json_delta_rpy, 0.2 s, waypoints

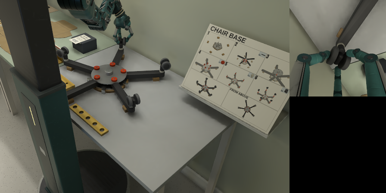R 547 287 885, 1 6 -100, -60 80 4, 48, tips 0 -29 151, 29 17 152, -30 17 152. Base. Camera -444 -884 1640, 57 55 -61, 71 -70 4

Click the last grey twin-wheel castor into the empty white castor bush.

{"arm": {"position": {"x": 0.0, "y": 0.0, "z": 15.0}, "rotation": {"roll": -0.2, "pitch": -0.2, "yaw": 0.1}, "grip": 0.36, "thumb": {"thumb_x": 0.0, "thumb_y": -3.7, "thumb_z": 0.2}, "index": {"index_x": 2.6, "index_y": 1.9, "index_z": 0.2}, "middle": {"middle_x": -2.6, "middle_y": 1.9, "middle_z": 0.2}}, "base": {"forward": 0.2, "left": 0.0, "turn_left": 0.0}}
